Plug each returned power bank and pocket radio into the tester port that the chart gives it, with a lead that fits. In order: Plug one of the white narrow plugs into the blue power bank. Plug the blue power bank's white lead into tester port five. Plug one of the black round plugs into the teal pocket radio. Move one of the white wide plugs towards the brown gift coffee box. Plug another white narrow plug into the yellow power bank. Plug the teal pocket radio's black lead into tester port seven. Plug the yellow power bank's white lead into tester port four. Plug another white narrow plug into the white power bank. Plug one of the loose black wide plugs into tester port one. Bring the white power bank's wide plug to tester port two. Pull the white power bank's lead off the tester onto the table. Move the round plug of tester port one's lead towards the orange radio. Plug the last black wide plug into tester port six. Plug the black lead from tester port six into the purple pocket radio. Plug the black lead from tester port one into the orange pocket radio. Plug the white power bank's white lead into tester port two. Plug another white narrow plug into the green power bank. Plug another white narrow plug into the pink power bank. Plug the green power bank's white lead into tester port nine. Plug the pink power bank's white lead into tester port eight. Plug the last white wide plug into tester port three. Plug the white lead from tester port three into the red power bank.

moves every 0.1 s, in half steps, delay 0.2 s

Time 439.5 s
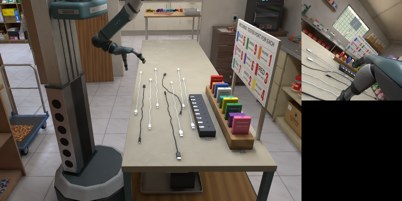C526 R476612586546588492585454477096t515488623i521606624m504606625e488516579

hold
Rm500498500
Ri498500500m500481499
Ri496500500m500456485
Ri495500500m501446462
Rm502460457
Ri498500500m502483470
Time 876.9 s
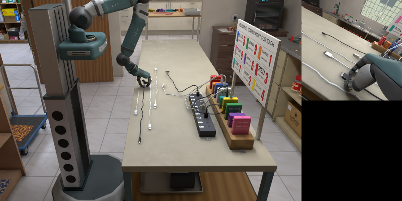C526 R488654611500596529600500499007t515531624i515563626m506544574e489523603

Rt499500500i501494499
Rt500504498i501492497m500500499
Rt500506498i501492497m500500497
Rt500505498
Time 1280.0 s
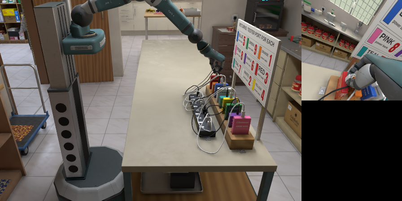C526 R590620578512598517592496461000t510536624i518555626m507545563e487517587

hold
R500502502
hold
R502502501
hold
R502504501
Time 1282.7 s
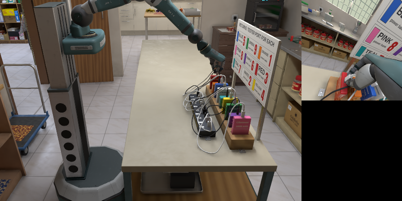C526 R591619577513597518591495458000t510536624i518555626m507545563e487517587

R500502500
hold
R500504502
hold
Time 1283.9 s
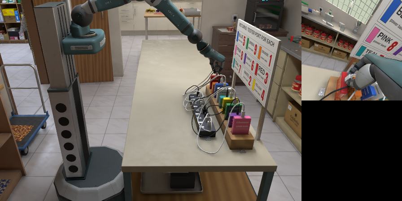C526 R590620577513597519591495458000t510536624i518555626m507545563e487517587

hold
R499508504
R501508504
hold
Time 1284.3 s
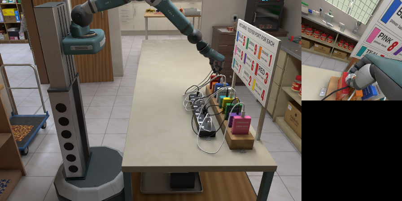C526 R590620578514597519591495458000t510536624i518555626m507545563e487517587

hold
R499510504502502501500t507522492i502476489
Rt507524491i503474488
R499512502502502500500i503473487
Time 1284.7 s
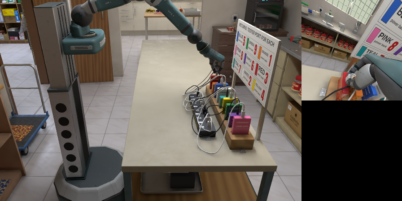C526 R590620578514597519590496458000t510536624i518555626m507545563e487517587

R499514502502502500500t508524491
R499514502
hold
hold
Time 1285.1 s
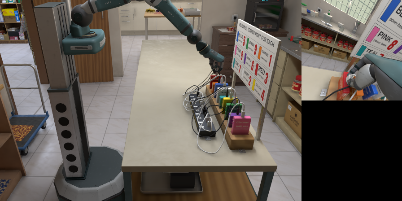C526 R590620578515597520590495456000t508536623i517555626m507545563e487517587

R501512504504504499500t510526490i505472486
R501514504508508498500t510527489i505471485
R499516504508508498500
R499518504506506499500
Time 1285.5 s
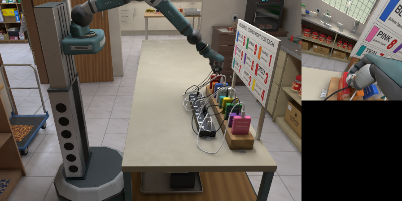C526 R591620578517596522589495454000t508536623i516555626m507545563e487517587

hold
hold
hold
R501512504495494503500t511525491i505474488
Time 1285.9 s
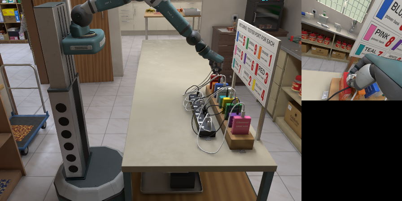C526 R591620578518595524587495451000t507536623i517554626m507545563e487517587

R503508503489488507500t510523492i504476489
R505506503486482510500t510522492i504477489
R505506503484480512500t510522493i504477490
R503506503490486509500t509521493i503478490
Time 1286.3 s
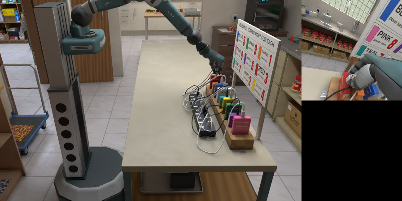C526 R591620578513597519591496459000t507536624i517554626m507545563e487518587

R501506504i503479491
hold
Rt508521493
R501506504499498502500t508519494i502481492
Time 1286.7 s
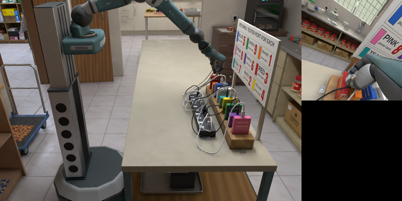C526 R591620578508598515593497464000t509535624i518554626m507545563e487519588

R501504504493490504500t507516495i501484493
R501504504487482505500t507514496i501486494
R501504504484478504500t507513497i503487496
R501504504484480504500t506512497i502488496
R500504502490486502500i502488496
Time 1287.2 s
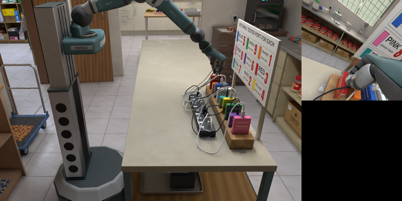C526 R591620578505599509596498473001t510534624i516555626m507545563e488519588

R500504502t505511497i501489496
hold
hold
hold
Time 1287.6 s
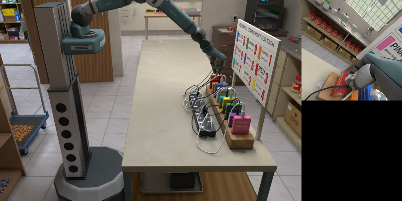C526 R591620578503600504598498481001t512534625i517555626m507545563e488520588

R500504500496494501500t504510498i501490497m500500501
R500504500490488500500m500499501
R500506500487484499500
R498506500487484499500t503509498i501490497m500499501
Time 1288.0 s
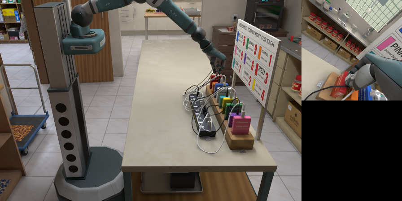C526 R591620578503600502599498484002t512534625i516556626m507545563e488520588

hold
Rm500500501
hold
Rm500500501
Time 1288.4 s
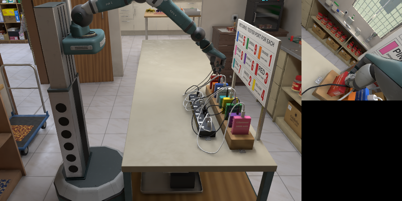C526 R591620578504600495600496492001t513533625i516556627m507544565e488519589

Rt503511497i502489496
R500506500t503513497i502487496
R500506498t503513496m500501499
R499506496m500501498
R499508496t503513496i502486495
hold
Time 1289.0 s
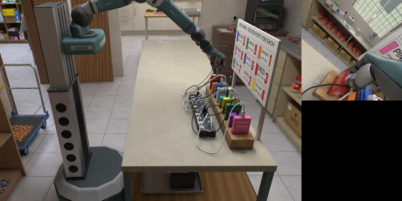C526 R591620578504600495600496492001t513534625i516556627m507545565e488519589

R500508498
hold
hold
R500508498498498500500t504518494i503482493
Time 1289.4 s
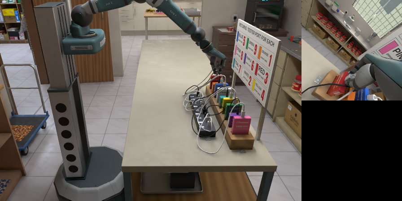C526 R591620578504600495600496492001t513534625i516556626m507545563e488520588

R499508496t504521493i504479492
R499508494
hold
R499510496m500500499
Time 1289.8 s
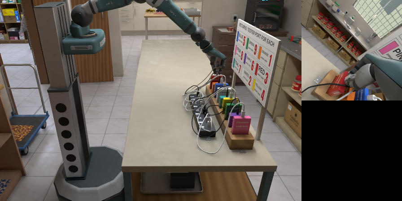C526 R591620577504600494600496493001t513534625i516555627m507545563e488520588

hold
hold
hold
R498510500t505528489i506471487
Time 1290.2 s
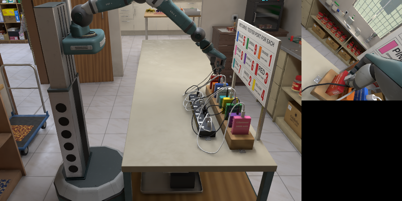C526 R591620577504600494600496493001t513534625i516555627m507545563e488520588

R499510502t505531487i506468484
R499514502502502501500t506532487
R498516500
hold
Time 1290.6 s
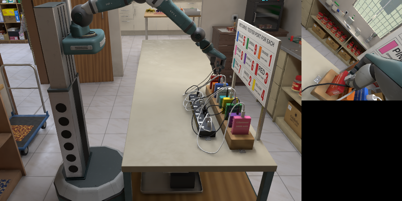C526 R591620577504600494600496493000t512534625i516555626m507545562e488520588

R498516500i506468484
hold
hold
R498518500504506501500t508537482i508463479
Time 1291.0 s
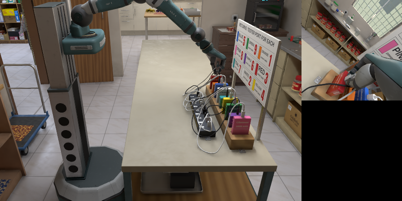C526 R591621577504600495600496492000t512535625i516555626m507545562e488520588

R498520499508510500500t508538481i508462478
R496522499508510500500
R496524501506508500500
hold
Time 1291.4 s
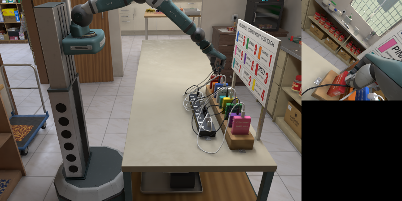C526 R591621577505600498599495487000t511535624i516555626m507545562e488520588

hold
R497524503503504503500
R495526503505506503500
R495528503504504501500
